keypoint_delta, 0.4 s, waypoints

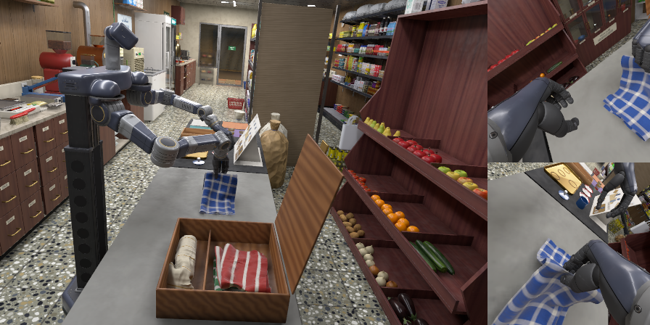R -81 614 1523, 0 100 0, -1 0 100, 0, tips 15 35 125, 23 50 126, 4 51 126, -13 47 122, -27 49 109. L -57 552 1764, 11 96 -24, -96 17 24, 30, tips 15 -25 124, 21 -69 125, 4 -69 125, -12 -70 122, -27 -72 109. Base. Camera 745, 3 33 94, 100 -8 0

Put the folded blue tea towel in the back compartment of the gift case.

R539393501500500495499500504t503532486i496482492m500489495r500500500l500501500 L500500500496501501504499499t500501500i500500500m500499500r500500500l500500500 B500500500
